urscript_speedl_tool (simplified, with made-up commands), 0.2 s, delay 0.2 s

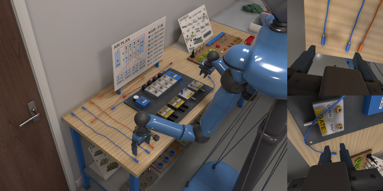R 440 1154 1537, -6 92 38, -77 -28 57, 24. L 7 1194 925, 0 100 0, 65 0 76, 94. Base. Camera 1279, 1 66 75, 100 -2 0

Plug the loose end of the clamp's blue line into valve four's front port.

right: speedl(in_tool([-0.034, -0.028, 0.125, 0.19, -0.53, -0.62]), a=5)
right: rq_move(189)
left: speedl(in_tool([0.000, 0.000, 0.000, 0.00, 0.00, 0.00]), a=5)
left: rq_move(0)
set_base([0.000, 0.000, 0.00])
